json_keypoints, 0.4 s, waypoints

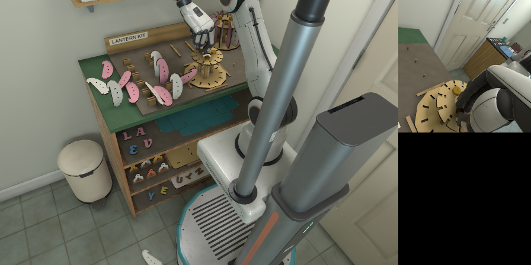R 597 -64 1014, 1 -2 -100, -89 -45 0, 7, tips 21 52 175, 33 79 177, 9 82 177, -14 60 81, -31 59 73. Base. Camera -336 526 1699, 55 -37 -75, -49 -87 7
{"arm": {"points": [595.8, -61.6, 1134.0, 608.8, -57.3, 1014.0, 584.4, -69.7, 1014.0], "thumb": [20.6, 51.8, 175.5], "index": [33.4, 79.5, 177.5], "middle": [8.7, 81.6, 176.8], "ring": [-14.0, 59.6, 80.7], "little": [-30.7, 59.1, 72.8]}, "base": [0.0, 0.0, 0.000]}

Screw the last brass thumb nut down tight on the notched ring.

{"arm": {"points": [596.4, -63.5, 1129.1, 606.6, -61.8, 1009.2, 586.9, -65.0, 1009.1], "thumb": [21.7, 58.0, 173.5], "index": [32.8, 75.8, 177.2], "middle": [8.8, 78.1, 175.9], "ring": [-14.1, 59.8, 81.7], "little": [-30.4, 57.6, 74.9]}, "base": [0.1, 0.0, 0.000]}
